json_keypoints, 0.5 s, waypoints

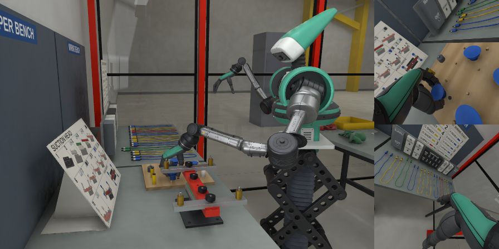R 377 -481 304, 0 0 -100, 100 0 0, 96, tips 15 -12 123, 21 106 124, 4 106 125, -13 107 122, -28 104 102. L 537 281 28, 0 1 -100, -99 12 0, 30, tips 15 -23 124, 24 -68 126, 6 -67 126, -10 -40 66, -21 -39 59. Base. Camera 279 1348 463, 18 -96 -20, -98 -18 1
{"right": {"points": [376.2, -480.2, 423.8, 318.5, -480.9, 303.6, 434.5, -480.4, 304.0], "thumb": [15.0, -12.0, 123.1], "index": [21.1, 105.7, 124.2], "middle": [4.0, 106.3, 125.3], "ring": [-12.5, 106.7, 121.6], "little": [-28.1, 104.4, 102.2]}, "left": {"points": [536.9, 280.4, 148.5, 512.3, 284.0, 28.5, 561.6, 278.3, 28.4], "thumb": [14.9, -23.4, 124.5], "index": [23.8, -68.5, 125.6], "middle": [5.9, -67.5, 125.6], "ring": [-9.7, -40.1, 65.9], "little": [-21.3, -38.7, 59.2]}, "base": [0.0, 0.0, 0.000]}

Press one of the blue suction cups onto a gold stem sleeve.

{"right": {"points": [376.3, -480.0, 423.8, 318.6, -480.8, 303.7, 434.6, -480.3, 304.0], "thumb": [14.9, -12.0, 123.1]}, "left": {"points": [530.2, 303.3, 231.5, 514.7, 305.9, 111.5, 545.7, 302.3, 111.5], "thumb": [16.3, -43.4, 118.8], "index": [22.7, -57.1, 122.0], "middle": [6.0, -57.5, 121.7], "ring": [-9.7, -40.1, 60.6], "little": [-20.8, -39.2, 54.5]}, "base": [-0.2, 0.1, 0.000]}
